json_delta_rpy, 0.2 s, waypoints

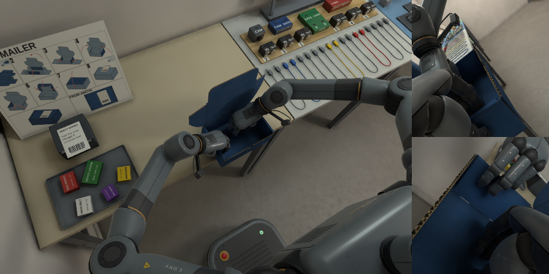R 521 -79 869, 10 0 -99, 10 99 1, 18, tips 16 30 123, 25 62 124, 6 66 124, -13 40 66. L 473 47 904, 0 -18 -98, -3 98 -18, 12, tips 16 -34 123, 25 -62 123, 6 -62 123, -14 -43 57. Base. Camera 213 315 1791, 34 -26 -90, -49 -87 7

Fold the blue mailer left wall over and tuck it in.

{"right": {"position": {"x": -0.8, "y": -1.9, "z": -8.5}, "rotation": {"roll": -0.1, "pitch": 0.4, "yaw": 0.1}, "grip": 0.22, "thumb": {"thumb_x": 0.7, "thumb_y": -1.1, "thumb_z": 0.4}, "index": {"index_x": 0.1, "index_y": 3.2, "index_z": 1.1}, "middle": {"middle_x": 0.0, "middle_y": 0.1, "middle_z": 0.0}, "ring": {"ring_x": 0.0, "ring_y": 0.0, "ring_z": 0.1}}, "left": {"position": {"x": 1.2, "y": -0.9, "z": -5.2}, "rotation": {"roll": -7.6, "pitch": -0.2, "yaw": 0.0}, "grip": 0.00, "thumb": {"thumb_x": 5.2, "thumb_y": -33.8, "thumb_z": -16.1}, "index": {"index_x": -1.0, "index_y": 13.0, "index_z": -4.3}, "middle": {"middle_x": 0.0, "middle_y": 9.6, "middle_z": -3.5}, "ring": {"ring_x": 0.1, "ring_y": 0.5, "ring_z": 0.3}}}
